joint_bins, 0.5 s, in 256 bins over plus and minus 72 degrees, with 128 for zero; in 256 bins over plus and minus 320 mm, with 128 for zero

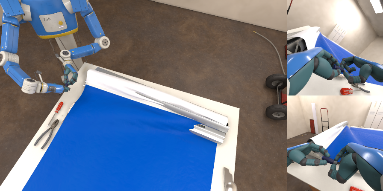R joints 54 30 -34 66 97 -76 -11, 609 -28 101, -49 37 -79, 62 79 -1, 5, tips 19 32 106, 18 60 108, 6 44 67. L joints 26 20 -55 112 -43 -76 155, 583 -10 113, 81 -55 -19, -56 -83 0, 7, tips 15 -37 123, 23 -60 125, 6 -58 124. Torso joints 663. Base. Camera 1430 187 1161, -48 21 -85, 34 94 4

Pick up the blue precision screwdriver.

128 128 128 128 128 128 128 27 128 128 128 128 129 128 128 128 130 128 128 128 128 128 128 128 0 128 128 128 128 128 128 128 128 128 128 128 128 128
